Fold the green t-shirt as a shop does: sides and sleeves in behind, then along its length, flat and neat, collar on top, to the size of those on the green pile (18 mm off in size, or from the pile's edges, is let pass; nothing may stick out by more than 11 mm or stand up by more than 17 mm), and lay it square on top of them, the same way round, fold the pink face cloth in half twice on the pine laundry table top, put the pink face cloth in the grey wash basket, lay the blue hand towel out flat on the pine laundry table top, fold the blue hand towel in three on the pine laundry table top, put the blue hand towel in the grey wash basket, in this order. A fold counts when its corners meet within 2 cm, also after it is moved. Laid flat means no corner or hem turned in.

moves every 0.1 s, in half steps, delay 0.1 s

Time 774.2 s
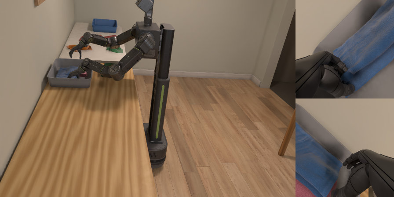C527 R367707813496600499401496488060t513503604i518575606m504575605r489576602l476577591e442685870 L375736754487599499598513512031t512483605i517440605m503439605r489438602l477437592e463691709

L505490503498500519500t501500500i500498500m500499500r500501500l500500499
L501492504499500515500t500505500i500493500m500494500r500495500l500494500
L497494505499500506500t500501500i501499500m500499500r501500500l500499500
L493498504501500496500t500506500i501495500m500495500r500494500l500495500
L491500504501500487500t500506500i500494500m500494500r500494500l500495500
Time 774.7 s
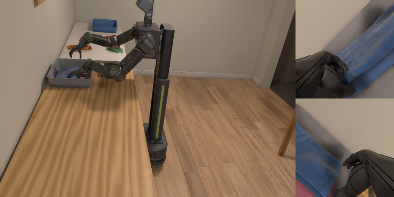C527 R367707813496600499401496488060t513503604i518575606m504575605r489576602l476577591e442685870 L375735754478597498597522511038t512486605i518435605m503436606r490435602l477433592e466693708

L492502502502500483500t500506500i500494500
L496502499502500483500t500500499i499500500m500500499r500501500l501500500
L498504500502500483500t500501500i500499500m500499500r500499500l501500500
L500504500503500485500
L500504502502500489500
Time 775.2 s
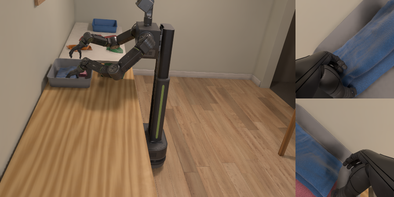C527 R367707813496600499401496488060t513503604i518575606m504575605r489576602l476577591e442685870 L373736755490600499599510512047t512490604i517431606m503431605r490431602l477429592e462690711

L502502500501500494500
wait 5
L500500500
hold
hold
Lm500499500
L502500500
hold
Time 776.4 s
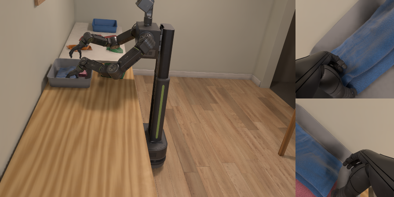C527 R367707813496600499401496488060t513503604i518575606m504575605r489576602l476577591e442685870 L373737755494600500599506512050t512492605i517430605m503430605r489429602l477428592e460690712

Lt500497500i500503500m500503500r500503500l500503500
L500500498t501494500m500502500r500506500l500506500
L495500497t501500500i500501500m500501500r500502500l500503500
Lt500497500i500504500m500504500r500503500l500502500
L496498499t500492499i500505500m500503500r500504500l500503500
L496498499499500502500t499500500i500501500m500501500r500502500l500501500
L496500499t500497500i500504500m500505500r500505500l500503500
